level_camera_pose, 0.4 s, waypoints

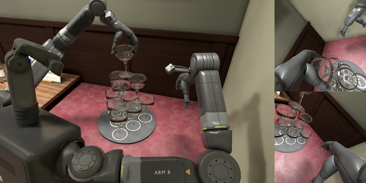R 192 420 617, 0 100 0, -2 0 100, 96, tips 15 -19 119, 21 113 120, 4 113 122, -13 114 118, -28 109 99. L -54 290 807, -1 100 0, -93 0 -37, 92, tips 15 11 123, 21 -95 125, 4 -96 125, -12 -92 121, -28 -91 109. Base. Camera 742, 0 54 84, 100 -1 0
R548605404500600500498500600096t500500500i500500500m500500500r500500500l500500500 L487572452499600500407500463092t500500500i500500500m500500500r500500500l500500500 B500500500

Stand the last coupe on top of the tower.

R548605405t501501500r500499500l500502499 L486573452500600500407500463077t499488503i499507501m500506500r500502500
